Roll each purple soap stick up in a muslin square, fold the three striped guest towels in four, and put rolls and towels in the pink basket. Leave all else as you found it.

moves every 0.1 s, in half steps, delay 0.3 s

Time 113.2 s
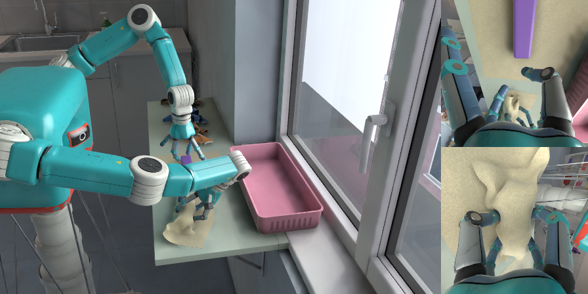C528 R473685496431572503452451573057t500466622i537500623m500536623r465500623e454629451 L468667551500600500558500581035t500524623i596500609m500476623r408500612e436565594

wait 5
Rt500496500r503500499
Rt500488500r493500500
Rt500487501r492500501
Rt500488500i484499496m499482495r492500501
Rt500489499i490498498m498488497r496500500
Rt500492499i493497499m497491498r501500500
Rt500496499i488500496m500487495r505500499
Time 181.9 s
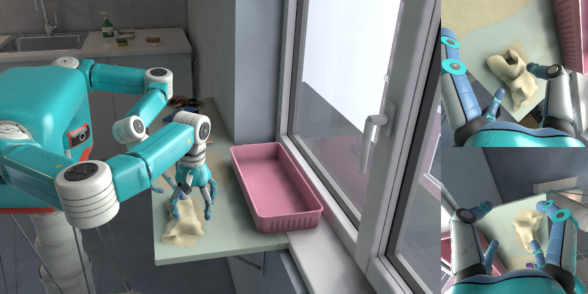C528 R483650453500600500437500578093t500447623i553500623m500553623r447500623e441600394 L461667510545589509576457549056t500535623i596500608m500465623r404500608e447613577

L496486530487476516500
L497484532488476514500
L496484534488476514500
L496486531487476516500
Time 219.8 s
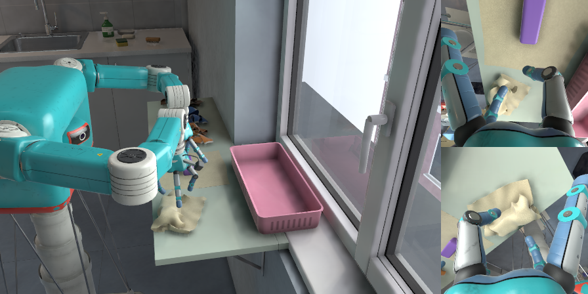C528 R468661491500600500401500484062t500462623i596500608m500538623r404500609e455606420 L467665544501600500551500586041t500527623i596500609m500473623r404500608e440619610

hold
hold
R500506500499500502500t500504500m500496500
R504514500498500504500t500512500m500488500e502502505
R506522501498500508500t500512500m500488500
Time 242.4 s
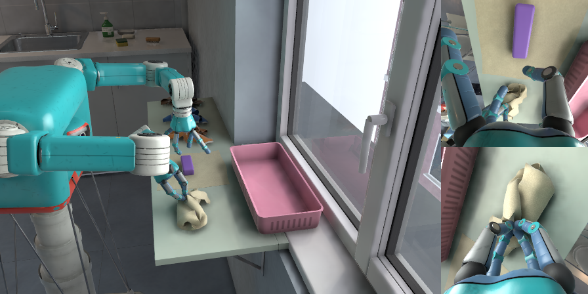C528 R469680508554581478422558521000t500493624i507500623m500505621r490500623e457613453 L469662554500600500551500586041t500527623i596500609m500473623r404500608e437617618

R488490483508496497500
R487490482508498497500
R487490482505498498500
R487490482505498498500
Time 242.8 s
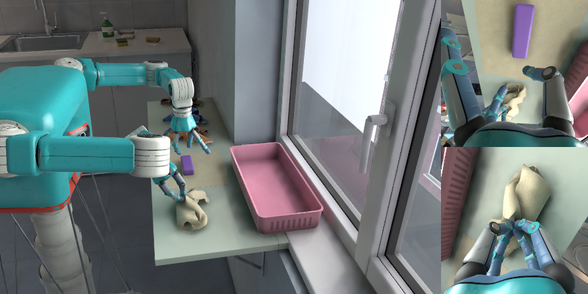C528 R468679505556581482422559522000t500493624i507500623m500505621r490500623e458612449 L469662554500600500551500586041t500527623i596500609m500473623r404500608e437617618

R487492482508498497500
R486496484508498497500
R486500484507498499500m500475480
R483504485507498499500
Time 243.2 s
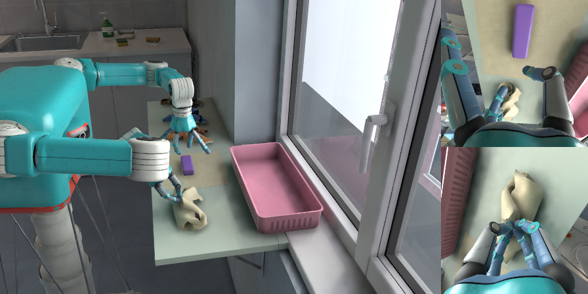C528 R465678501557581487423559524000t500493624i507500623m500505621r490500623e458611443 L469662554500600500551500586041t500527623i596500609m500473623r404500608e437617618

R483504485507496499500
R483504485507496499500
R485502486507498499500
R487502489505498498500
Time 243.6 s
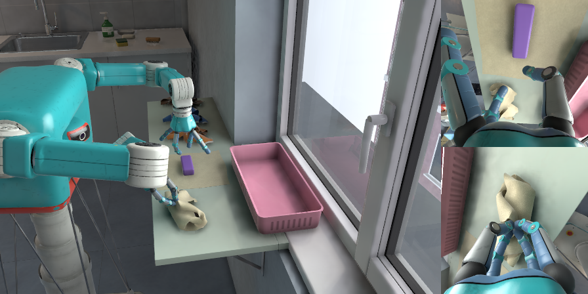C528 R462679498558581493423558526000t500493624i507500623m500505621r490500623e458612439 L469662554500600500551500586041t500527623i596500609m500473623r404500608e437617618

R490502493504500500500
R493500496
hold
hold
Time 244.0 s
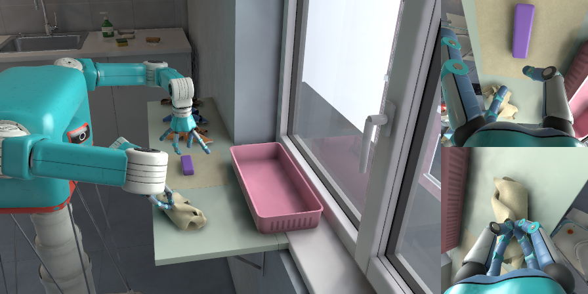C528 R459680496559581497423557528000t500493624i507500623m500505621r490500623e457613435 L469662554500600500551500586041t500527623i596500609m500473623r404500608e437617618

R499500497502498501500
R498504495504498502500
R496510491504498504500
R494512490504498504500
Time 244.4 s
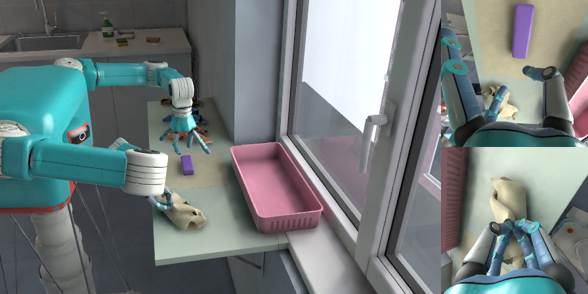C528 R459680496558581498422556528000t500493624i507500623m500505621r490500623e457614434 L469662554500600500551500586041t500527623i596500609m500473623r404500608e437617618

R495512488506498505500
R496512491505498507500
R496510491504500506500
R497512492503500504500
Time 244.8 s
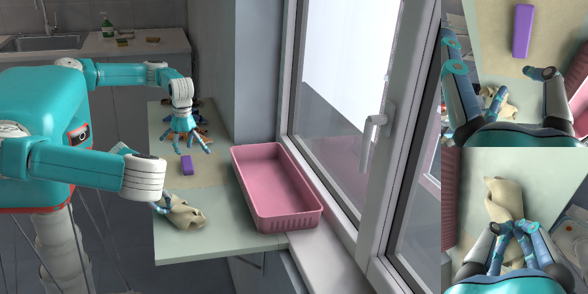C528 R458683494555583502420553529000t500493624i507500623m500505621r490500623e456615430 L469662554500600500551500586041t500527623i596500609m500473623r404500608e437617618

hold
hold
hold
hold
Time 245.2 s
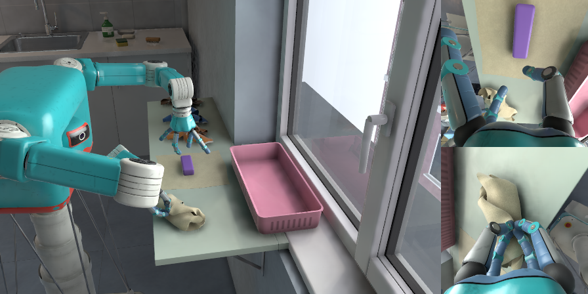C528 R458683493554584505419550530000t500493623i507500623m500505621r490500623e456615427 L468662554501600500551500586041t500527623i596500609m500473623r404500608e437617618

R499508497t500520486i474500480m500478483r528500479
R497508496t500506493i489500491m500492493r513500490
R497506496t500490499i509500499m500510501r494500498 L500498500
R497506496t500485500i516500501m500517503r487500500
R496502498t500484501i517500501m500519503r486500501
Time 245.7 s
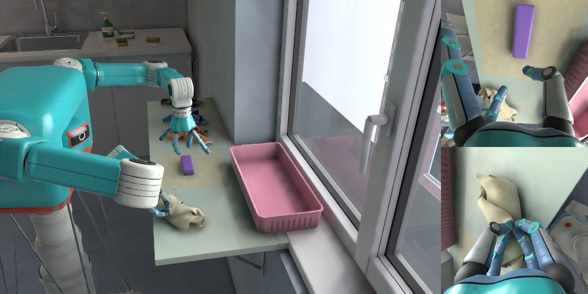C528 R457684493554584505419550530000t500493623i507500623m500506621r490500623e456615426 L468662554501600500551500586041t500527623i596500609m500473623r404500608e437617618

R495496497t500490501i512500502m500513502r486500502
Rt500497500i505500501m500505501r488500502
R496496498i501500500
R496496498r494500501
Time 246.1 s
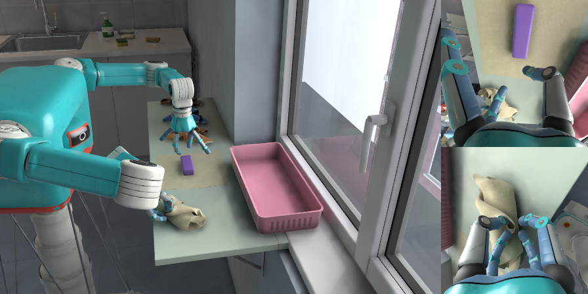C528 R457684492553585505418550530032t500477623i522500623m500522623r479500622e456616426 L468662554500600500551500586041t500527623i596500609m500473623r404500608e437617618

R496496498i498500499m500498499
Rt500504498i493500497m500493497r506500498
R497496501t500508497i488500496m500488495r513500496
Rt500511495i485500493m500485493r518500493
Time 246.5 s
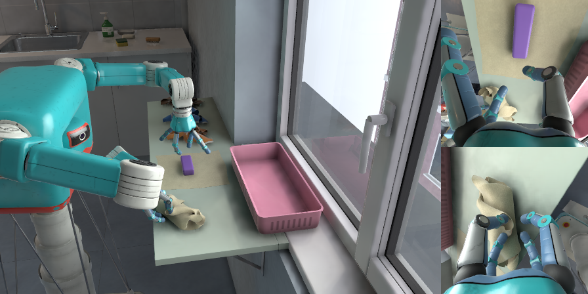C528 R456684491553585505418550530032t500477623i523500623m500523623r472500623e456615426 L469662554501600500551500586041t500527623i596500609m500473623r404500608e437617618

Rt500508497i489500495m500489495r514500495
Rt500493503i509500504m500509504r495500504
Rr490500505
Rt500492504i512500506r491500505
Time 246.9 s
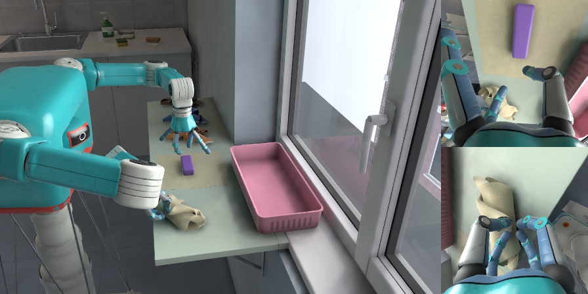C528 R456684491553585504418550530009t500487619i509500617m500509617r487500618e456615426 L469662554500600500551500586041t500527623i596500609m500473623r404500608e437617618

R498490499499500502500t500491501i512500502m500512502r489500502
R496478498500500504500
R496466500501500507500
R496456503499500511500
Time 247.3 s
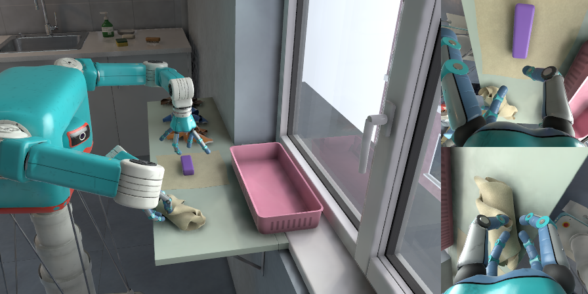C528 R456683491553585504418549529031t500477623i522500623m500522623r478500623e456615426 L469662554500600500551500586041t500527623i596500609m500473623r404500608e437617618

R504452506497498514500t500499500
R509454513496494522500i501500500m500501500
R515458519494490526500
R521460521495488529500
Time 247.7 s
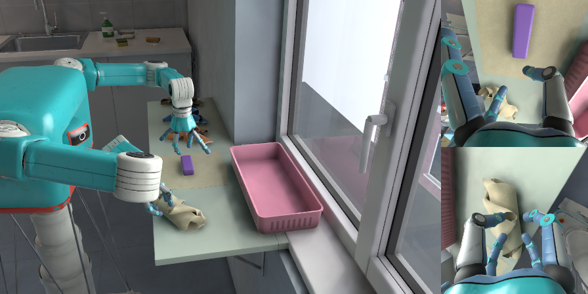C528 R456675492546589504414543528043t500472623i528500623m500528623r472500624e456608424 L469662554500600500551500586041t500527623i596500609m500473623r404500608e437617618

R522460522495488529500
R521460524495490529500
R522460527495490529500
R523460525495490529500
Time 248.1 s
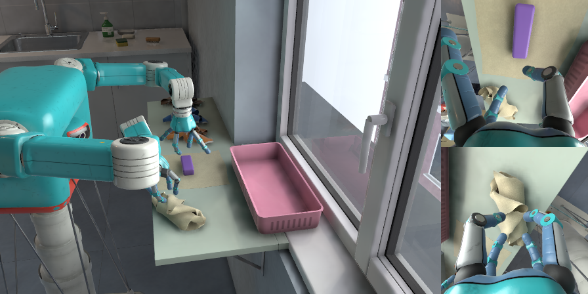C528 R460666496526597503405525519044t500471623i529500623m500529623r471500624e456600424 L469662554501600500551500586041t500527623i596500609m500473623r404500608e437617618

R519466521496490525500
R511474514498492517500
R504484509498496508500
hold
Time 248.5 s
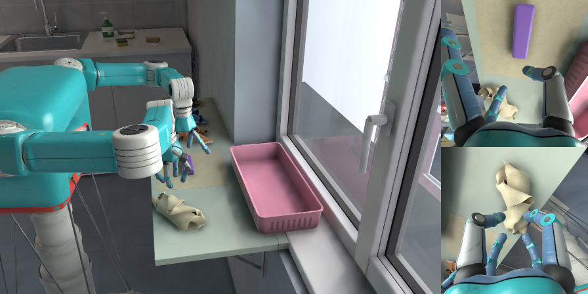C528 R465659502504600501401504511044t500471623i529500623m500529623r471500624e457597429 L469662554501600500551500586041t500527623i596500609m500473623r404500608e437617618

R500498500500500500500
hold
hold
hold
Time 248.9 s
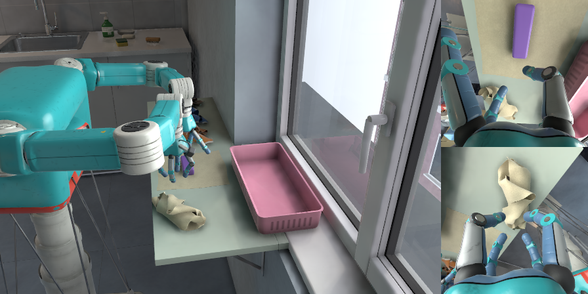C528 R465657503500600500400500509044t500471623i529500623m500529623r471500624e457597431 L469662554500600500551500586041t500527623i596500609m500473623r404500608e437617618

B500500499
B500500491
B500500476
R496496498 B500500459
R497496496 L499496497500502500500 B500498447
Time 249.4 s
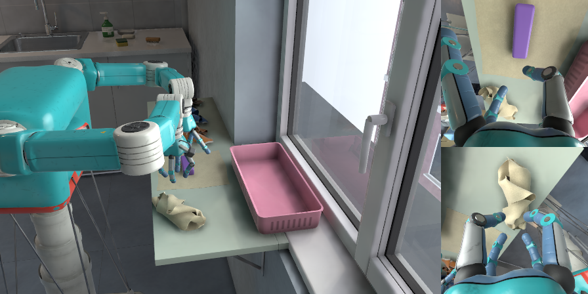C528 R465657502500600500401500510044t500471623i529500623m500529623r471500624e456597430 L469662553500600500551500586041t500527623i596500609m500473623r404500608e438617618

L502498496 B500496440
B500494434
B500492433
B500489437
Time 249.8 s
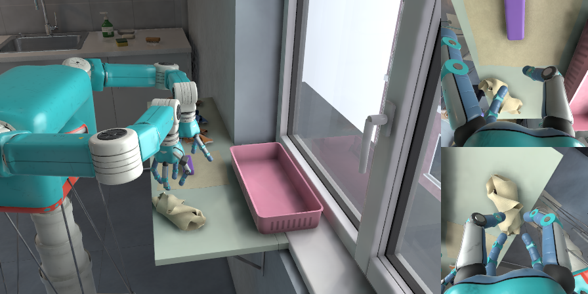C528 R463657488500600500403500525044t500471623i529500623m500529623r471500624e443597419 L474662538500600500564500577041t500527623i596500609m500473623r404500608e453617607

B501486444
B501484453
B502482468
B503481479
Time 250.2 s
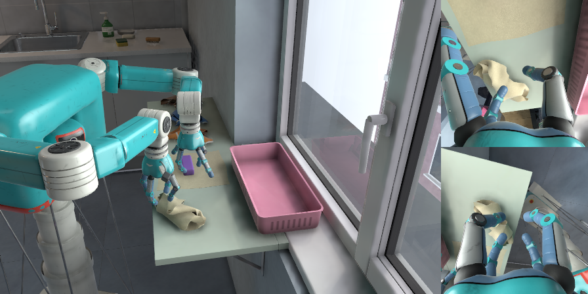C528 R457657472500600500410500544044t500471623i529500623m500529623r471500624e424597407 L477662518500600500578500563041t500527623i596500609m500473623r404500608e470617590

L497498501 B499479495
L498498504 B487479501
B472481488
B460483476
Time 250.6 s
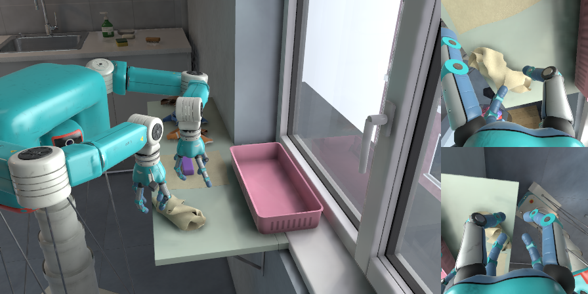C528 R455657468500600500412500547044t500471623i529500623m500529623r471500624e419597405 L478662513500600500581500559041t500527623i596500609m500473623r404500608e473617586

B452485475
B450486475
B454487475
B463487475
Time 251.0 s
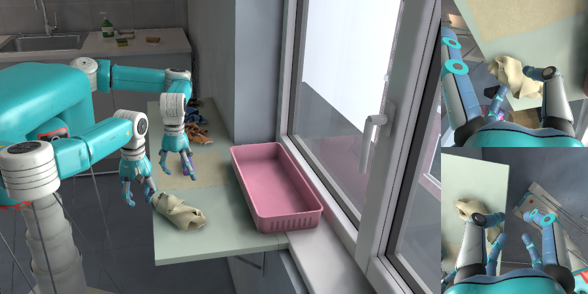C528 R438657475500600500411500545044t500471623i529500623m500529623r471500624e404596411 L460662522500600500579500561041t500527623i596500609m500473623r404500608e454617593

B476487475
B490487476
B498487480
R503500499 L501498498 B501487499
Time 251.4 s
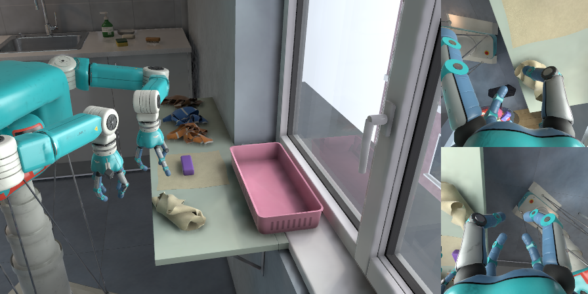C528 R422657480501600500411501545044t500471623i529500623m500529623r471500624e389597416 L444662527501600500579500561041t500527623i596500609m500473623r404500608e439617598

B502487517
B502487532
L497498501500498500500 B502487544
B502489549
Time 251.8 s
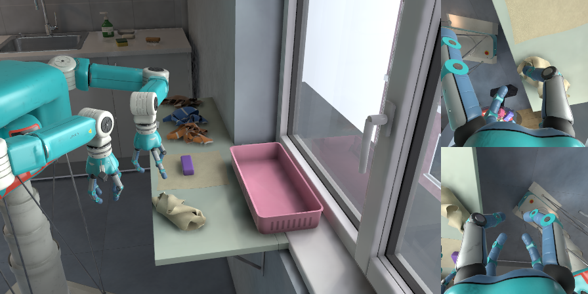C528 R422657479500600500412500547044t500471623i529500623m500529623r471500624e386597416 L444662525500600500580500560041t500527623i596500609m500473623r404500608e439617597

B502490556
R499498502 L499498502 B502492560
L499496502 B503495563
B503497569
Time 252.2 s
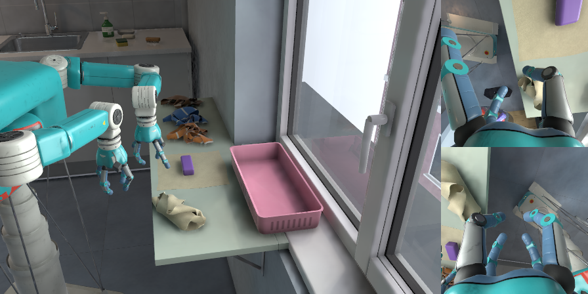C528 R427657492500600500406500533044t500471623i529500623m500529623r471500624e401597424 L441662541500600500569500572041t500527623i596500609m500473623r404500608e426617611

B503498577
R498496504500498500500 B503501578
Re501494503 L497498501 B503504578
B503507578
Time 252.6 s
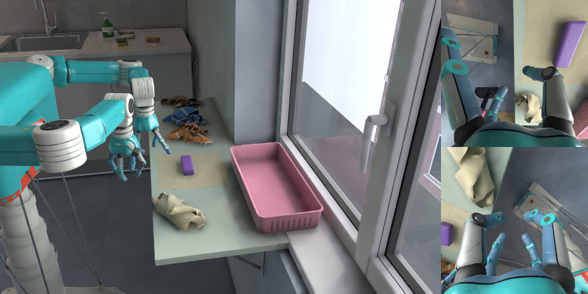C528 R431657511500600500401500512044t500471623i529500623m500529623r471500624e420597439 L435662562500600500553500585041t500527623i596500609m500473623r404500608e405617627

B502509577
L500498500 B501512574
B501515570
B501518566
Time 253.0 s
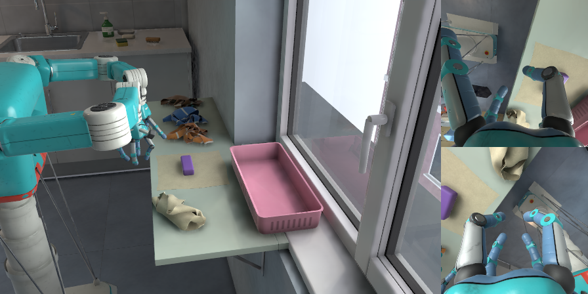C528 R432657534500600500401500487044t500471623i529500623m500529623r471500624e439596462 L424662584500600500531500595041t500527623i596500609m500473623r404500608e379617640

L500498500 B501521562
B502523559
B503526554
B503528547
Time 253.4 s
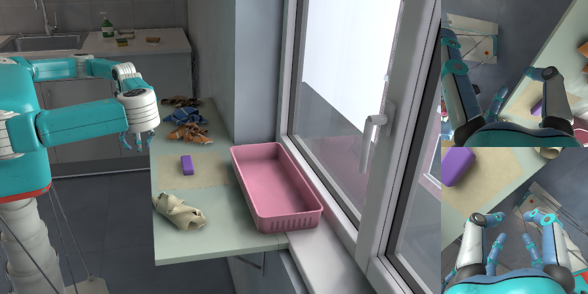C528 R428657553500600500406500467044t500471623i529500623m500529623r471500624e450596484 L410662601500600500510500599041t500527623i596500609m500473623r404500608e354617646

B504530537
B504531530
L500498500 B504533517
R502498496500502500500 B504534511
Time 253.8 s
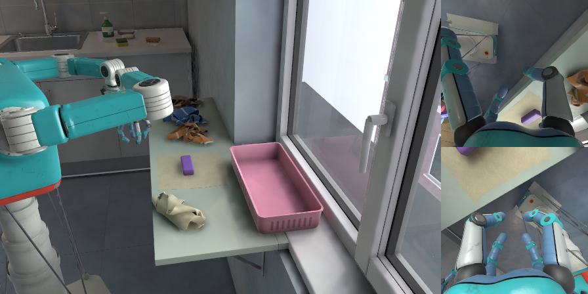C528 R423657566500600500412500452044t500471623i529500623m500529623r471500624e456596502 L398662611500600500495500600041t500527623i596500609m500473623r404500608e335617647

B505534505
B512535499
B525535495
B539535484
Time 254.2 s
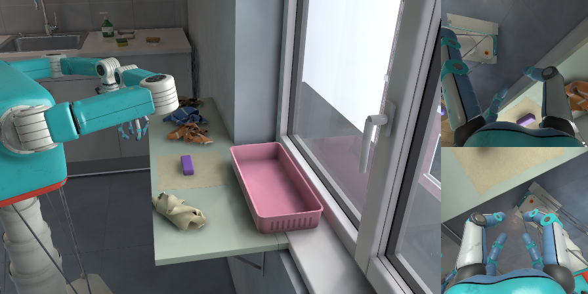C528 R422657570500600500414500449044t500471623i529500623m500529623r471500624e458596507 L395662614500600500490500600041t500527623i596500609m500473623r404500608e331617647

L507502504 B549533481
B556532479
R497496496 L497496496 B558531478
B555531478
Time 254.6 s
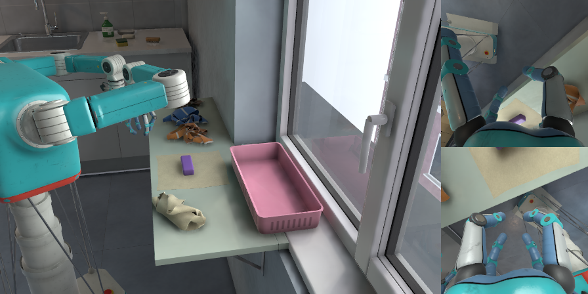C528 R430657581500600500415500447044t500471623i529500623m500529623r471500624e465596517 L401662624500600500487500599041t500527623i596500609m500473623r404500608e335617653

B547530478
B536530477
B522529476
B510529472
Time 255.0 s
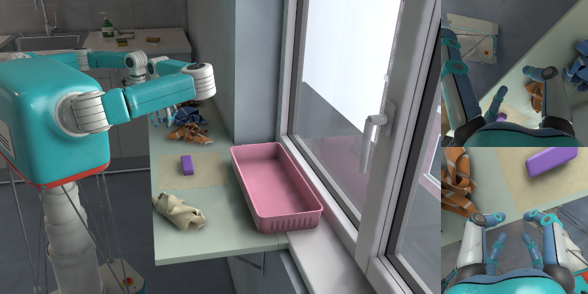C528 R449657599500600500416500446044t500471623i529500623m500529623r471500624e486596537 L420663641500600500487500599041t500527623i596500609m500473623r404500608e354617672

B505529464
B503528466
B502526459
L500498500500502500500 B501525451
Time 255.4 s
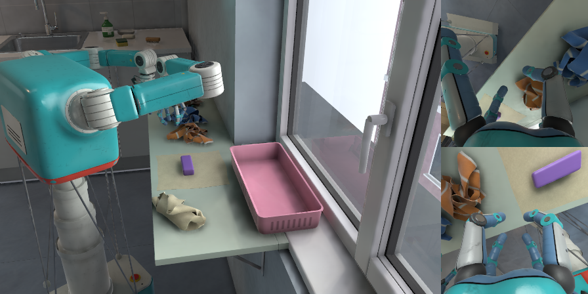C528 R454657597500600500413500451044t500471623i529500623m500529623r471500624e488596533 L428662641500600500492500600041t500527623i596500609m500473623r404500608e365617676

L502496496 B501523446
R499496497 B502521443
B502519436
B503517430
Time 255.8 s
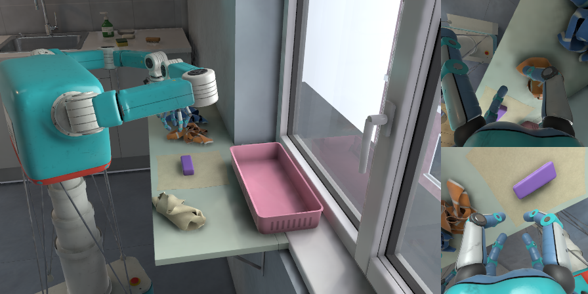C528 R459657583500600500406500466044t500471623i529500623m500529623r471500624e483596515 L440662630500600500509500600041t500527623i596500609m500473623r404500608e384617675

R499498497 B503514434
B503512437
B503509444
B504507455
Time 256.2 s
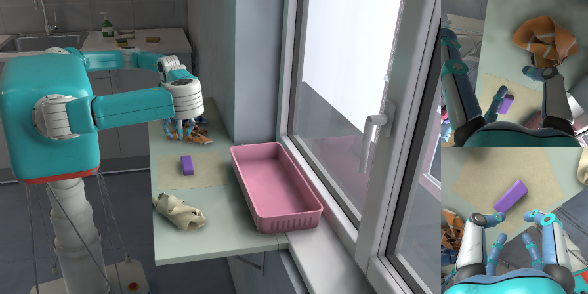C528 R463657565500600500401500485044t500471623i529500623m500529623r471500624e472596493 L454662615500600500529500596041t500527623i596500609m500473623r404500608e407617670

B504506467
B503504478
hold
R497496501 L496496500
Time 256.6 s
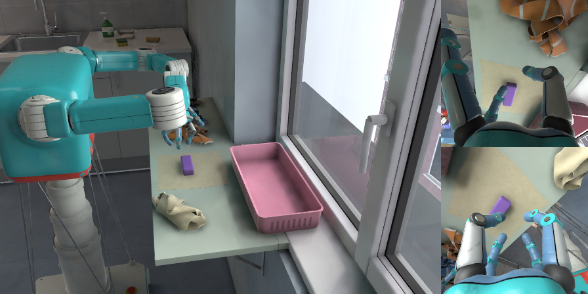C528 R464657553500600500400500498044t500471623i529500623m500529623r471500624e464596480 L462662604500600500541500591041t500527623i596500609m500473623r404500608e423617664

hold
hold
hold
hold
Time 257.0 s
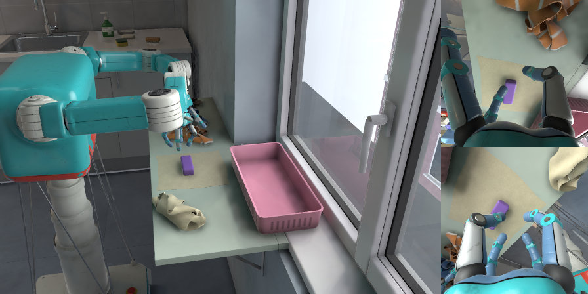C528 R465657551500600500400500500044t500471623i529500623m500529623r471500624e463596479 L463662603500600500543500590041t500527623i596500609m500473623r404500608e425617664

hold
hold
B500500500
Lt500505502i498500502m500495502r503500502
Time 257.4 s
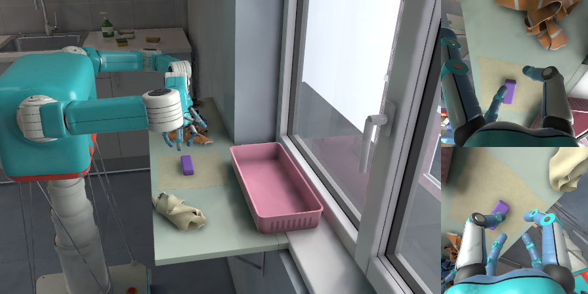C528 R465657551500600500400500500044t500471623i529500623m500529623r471500624e463596479 L463662603500600500543500590041t500527623i596500609m500473623r404500608e425617664

Lt500520504i491500507m500480504r510500507
Lt500532503i482500512m500465503r518500512
Lt500537499i479500513m500460499r520500512
Lt500526497i484500509m500470496
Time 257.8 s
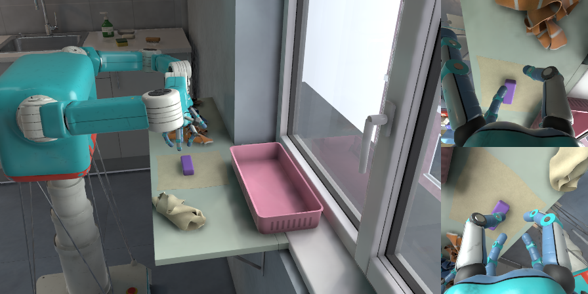C528 R465657551500600500400500500044t500471623i529500623m500529623r471500624e463596479 L463662603500600500543500590051t500533625i594500610m500468625r407500611e425617664

Lt500517496
hold
hold
R495500497i499500500m500499500r501500500 L495498497500504500500t500497500i496500500m500502499r504500500
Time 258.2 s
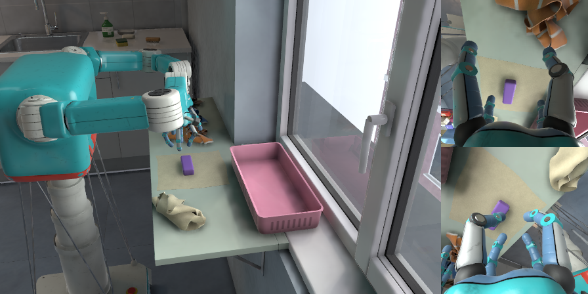C528 R465657551500600500400500500044t500471623i529500623m500529623r471500624e463596479 L463662602500600500543500590126t500569624i575500623m500430624r425500622e425617664

R491502496500498500500t500501500 L490500493500508500500t500487500i488500500m500511499r512500500
R489506495500496500500 L486502488500514500500t500488500i488500500r512500500
R487508494500496500500 L484504487500518500500t500490500i489500500m500511500r511500500
R487508491500496500500 L482504487500518500500t500494500i490500500m500511500r511500500
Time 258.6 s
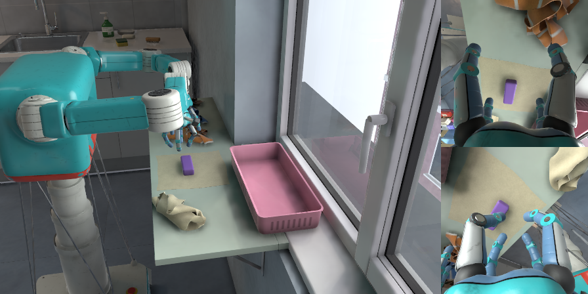C528 R464657551500600500400500499043t500472623i528500623m500528623r472500624e463596479 L462662602500600500546500589123t500568624i569500624m500432624r431500623e425617663

R487508491500496500500 L482504487500518500500t500495500i489500500m500512500r511500500
R486508493500496500500 L482504487500518500500t500495500i489500500m500512500r511500500
R486508493500496500500 L482504487500518500500t500495500i489500500m500512500r511500500
R486508493500496500500 L482504487500518500500t500493500i489500500m500512500r512500500
